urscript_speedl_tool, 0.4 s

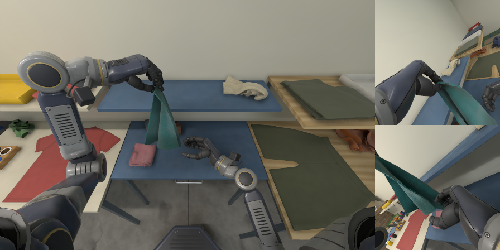R -6 470 299, -98 17 9, 9 -1 100, 40, tips 15 19 124, 21 74 126, 4 74 125, -12 75 121, -28 77 109. L -87 235 360, 48 82 32, -68 57 -45, 0, tips 16 -39 125, 22 -51 126, 8 -52 126, -13 -47 121, -28 -49 110. Base. Head 0 48. Camera 1566, 0 75 67, 100 0 0

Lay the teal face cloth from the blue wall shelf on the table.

speedl(in_tool([0.000, -0.001, 0.012, -0.01, 0.00, 0.00]), a=5) # right
rq_move(149) # right
set_thumb([0.000, 0.000, 0.000]) # right
set_index([0.000, 0.000, 0.000]) # right
set_middle([0.000, 0.000, 0.000]) # right
set_ring([0.000, 0.000, 0.000]) # right
set_little([0.000, 0.000, 0.000]) # right
speedl(in_tool([-0.001, 0.000, 0.001, 0.00, 0.00, 0.00]), a=5) # left
rq_move(255) # left
set_thumb([0.000, 0.000, 0.000]) # left
set_index([0.000, 0.000, 0.000]) # left
set_middle([0.000, 0.000, 0.000]) # left
set_ring([0.000, 0.000, 0.000]) # left
set_little([0.000, 0.000, 0.000]) # left
set_base([0.000, 0.000, 0.000])
set_head([0.00, 0.00])
